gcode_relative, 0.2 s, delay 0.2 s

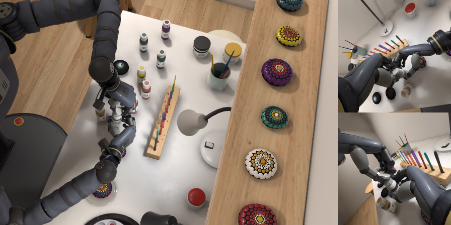R 491 85 118, -58 76 -29, 79 61 1, 26, tips 14 25 124, 22 66 125, 5 66 126, -12 64 122, -28 63 109. L 492 89 162, -28 -3 -96, -95 -15 28, 11, tips 15 -36 123, 22 -65 126, 4 -59 123, -12 -59 122, -28 -61 109. Camera 730 -508 1375, -5 47 -88, 96 26 9

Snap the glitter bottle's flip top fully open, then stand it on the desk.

T1 G91 G1 X0.4 Y-0.1 Z0.3 A0.0 B0.0 C0.0 S10.8
T2 G91 G1 X4.6 Y0.8 Z4.0 A0.6 B-4.2 C-0.1 S18.8
T2 M100 (thumb) -0.1 1.2 0.3
T2 M100 (index) 0.3 -1.7 0.0
T2 M100 (middle) -0.1 -2.1 0.3
T2 M100 (ring) 0.0 -1.7 0.0
T2 M100 (little) 0.0 -1.7 0.0
